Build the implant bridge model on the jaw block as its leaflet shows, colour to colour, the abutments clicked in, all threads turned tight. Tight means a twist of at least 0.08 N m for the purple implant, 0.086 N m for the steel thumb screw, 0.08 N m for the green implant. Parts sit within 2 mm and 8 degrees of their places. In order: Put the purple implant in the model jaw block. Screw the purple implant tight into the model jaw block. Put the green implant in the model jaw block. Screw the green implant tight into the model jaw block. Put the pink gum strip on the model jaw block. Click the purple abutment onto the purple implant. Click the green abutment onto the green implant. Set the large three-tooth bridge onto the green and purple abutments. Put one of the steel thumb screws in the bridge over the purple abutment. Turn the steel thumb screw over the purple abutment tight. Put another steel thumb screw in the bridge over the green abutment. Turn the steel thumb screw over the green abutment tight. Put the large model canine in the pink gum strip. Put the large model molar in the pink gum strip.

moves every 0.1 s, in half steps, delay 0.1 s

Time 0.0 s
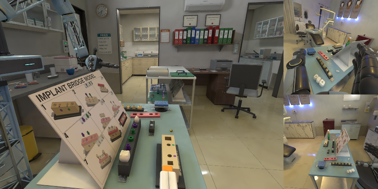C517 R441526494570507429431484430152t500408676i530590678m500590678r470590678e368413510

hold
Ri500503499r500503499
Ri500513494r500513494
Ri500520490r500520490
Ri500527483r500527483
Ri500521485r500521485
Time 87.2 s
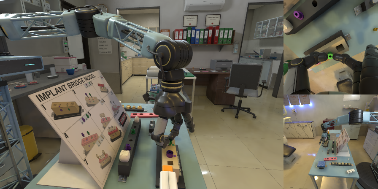C517 R522575359500600500570500571012t500480657i530611668m500515659r470613666e444471438

R499500498500572500500r500492505
R499502498500572500500r500492505e500514506
R499502498502574499500t500506498i500503498m500490496r500492504
R499502498502574499500e500510503
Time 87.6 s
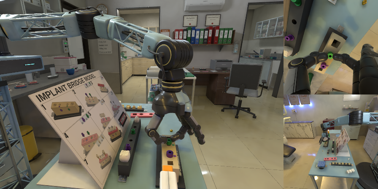C517 R522575359500600500597500523012t500480657i530605672m500515660r470603673e444473438

R499502498500574500500
R499502498500574500500r500497501e501512502
R499502498500572500500
R499502498500572500500e500510503
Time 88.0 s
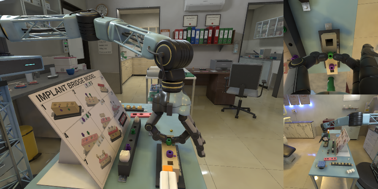C517 R522575359500600500595500468012t500481658i530605672m500516660r470597675e444475439

R497502500500574500500
R497504500500568500500e500508503
R497502500500542500500
hold
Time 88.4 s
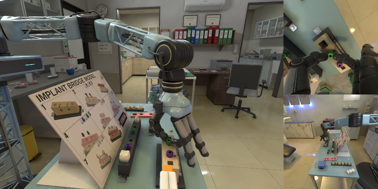C517 R522575359500600500565500424012t500481658i530605672m500516660r470595676e444477439

R497502500500502500500
hold
hold
R500500500500500500500
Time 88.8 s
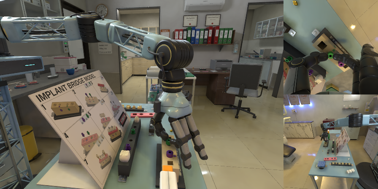C517 R522575359499600500559500419012t500481658i530605672m500516660r470595676e444477439

hold
hold
hold
R500500500
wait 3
Rt500505497i500503498
R497502500500498500500t500502499i500501499m500495498
R497504500500494500500t500499500i500501500m500499500
R497504500500494500500i500501500m500501500
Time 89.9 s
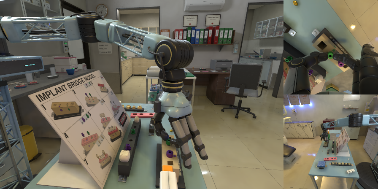C517 R522575359499600500560500420012t500480658i530605672m500516660r470595676e444477439

R497502500500494500500t500499500
R498502501500490500500t500499500
R500502500500480500500t500498500i500501499m500501500r500502499
R500502500500460500500t500494501i500504497m500506500r500505497e500500500
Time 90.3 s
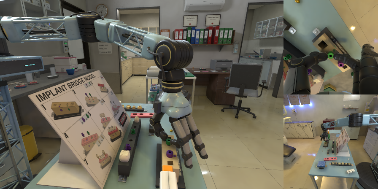C517 R522575359499600500564500423015t500479658i530605672m500518660r470595676e444477439

R500500500500442500500t500493500i500507495m500506499r500515492
R501500502500432500500t500496500i500515489r500517490
R501498502500430500500t500500499i500514490m500501500r500519488e502494496
R500498500500432500500t500501500r500515490
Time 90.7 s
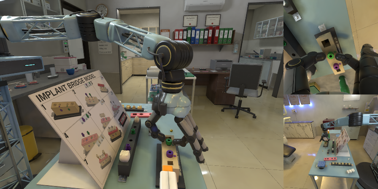C517 R522575359500600500589500454027t500473658i530607671m500523660r470608669e444475439

R500498500500432500500i500514489r500510493e500492497
R500498500500432500500i500511491r500504496
R500500500500432500500t500501500r500502498e500494497
R500500500500432500500i500504496
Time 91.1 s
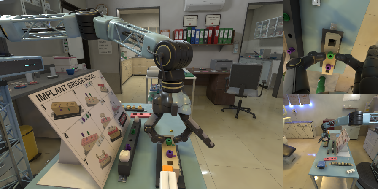C517 R522575359500600500600500504026t500474658i530621661m500523660r470623659e444473438

R498500501500432500500e500492497
R498498501500432500500
R500498500500432500500e499492498
R500498500500432500500
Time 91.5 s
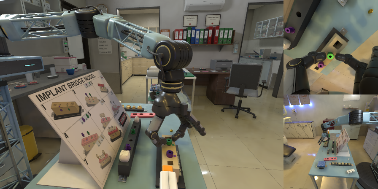C517 R522575360500600500585500553025t500475658i530624657m500523660r470625657e444471438

R499500498498430501500
R500500500498430501500e499488496
R498500501500432500500e500494497
R498500501500432500500
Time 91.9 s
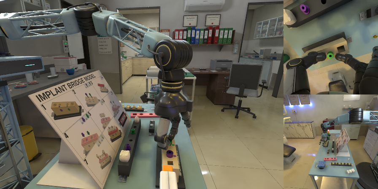C517 R522575359500600500547500588025t500475658i530625657m500523660r470625657e444469436

R500498500500436500500e499488496
R500498500500460500500
hold
hold
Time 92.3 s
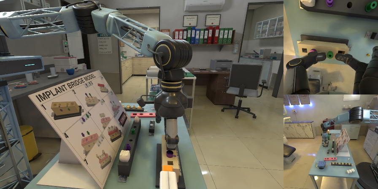C517 R522575360500600500505500600025t500475658i530625657m500523660r470625657e444467436

hold
R499498498500502500500t500501500m500498500
R499498498500506500500t500504500m500495500
R500500500500512500500m500495500
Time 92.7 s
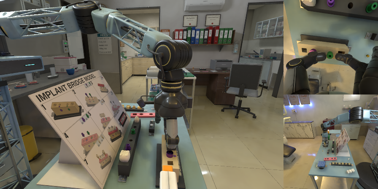C517 R522575360500600500505500600025t500475658i530625657m500523660r470625657e444467436

R500500500500520500500t500504500m500495500
R500500500500538500500t500503500m500495500e501512504
R500500500500558500500t500498500m500495500
R501500502500568500500t500500499m500499499e501516507
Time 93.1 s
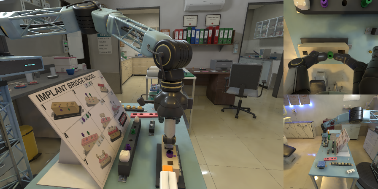C517 R522575359500600500522500597015t500479658i530625657m500517660r470625657e444468436

R500500500500570500500t500502498i500497503m500496497r500497503
R500502500500570500500t500505498i500493506m500493496r500493506
R502500499500570500500t500506498i500493506m500492496r500493506e500510503
R499500498500570500500t500506498i500492506m500491496r500492506
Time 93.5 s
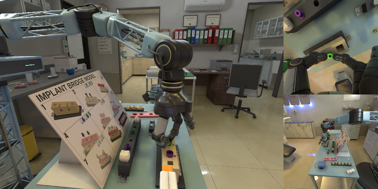C517 R522575360500600500568500573014t500479657i530622659m500515659r470622660e444470437

R499502498502568499500t500506498i500492506r500492506e500512506
R499502498502568499500i500492506r500492506
R499502498500570500500i500492505r500492505e500514506
R499502498500570500500i500492505r500492505
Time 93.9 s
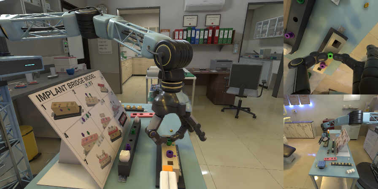C517 R522575359500600500596500530013t500480657i530612667m500516660r470612667e444472438

R499502498500568500500i500492505r500493504
R499502498500568500500i500492505r500493504e501512502
R499502498500570500500
R499502498500570500500m500490495r500495502e500510503
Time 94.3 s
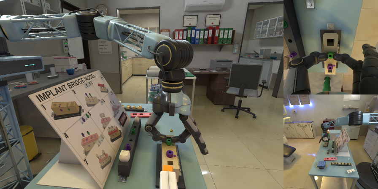C517 R522575359500600500596500471012t500480657i530601674m500516660r470602673e444475439

R499502498500570500500
R497502500500570500500r500497501e498510507
R497502500500564497500r500496501
R497502500500540500500
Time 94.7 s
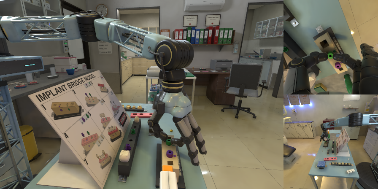C517 R522575359499600500573500431012t500480657i530599675m500516660r470597675e444476439

R497502500500514500500
hold
hold
R500500500500500500500
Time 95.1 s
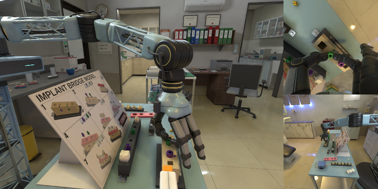C517 R522575359500600500559500419012t500481657i530599675m500516660r470594676e444477439

hold
hold
hold
R497502500500496500500t500503499m500494497
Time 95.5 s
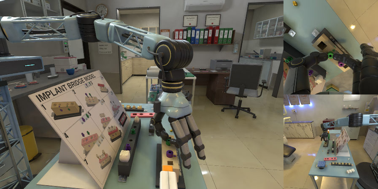C517 R522575359500600500559500419012t500480657i530599675m500516660r470594676e444477439

R497502500500494500500t500501500m500499500
R497502500500494500500t500499500m500501500
R499502498500494500500
R500502500500490500500t500498500
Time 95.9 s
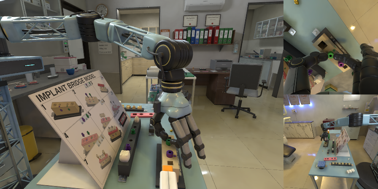C517 R522575359500600500562500421014t500480657i530599675m500517660r470594676e444476439

R500502500500480500500t500498500m500501500
R500500500500458500500t500495500i500503498m500505500r500504498e500500500
R500500500500438500500t500495500i500513492m500507500r500516492
R500500500500430500500t500497501i500519488m500505500r500518490
